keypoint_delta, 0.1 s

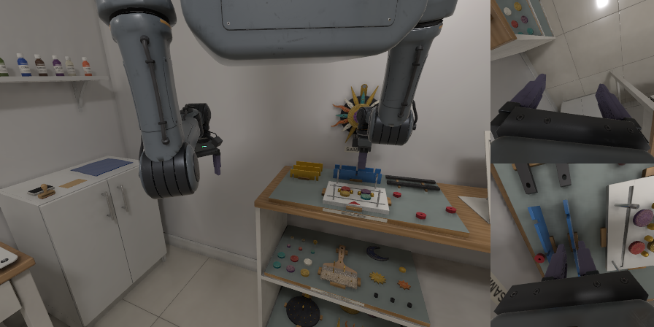R 484 362 959, 0 100 0, -41 0 -91, 24. L -155 307 774, 0 100 0, -82 0 -58, 94. Base. Camera 456, -1 33 94, 100 4 0

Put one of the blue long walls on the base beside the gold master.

R499508500 L500500500 B500500500
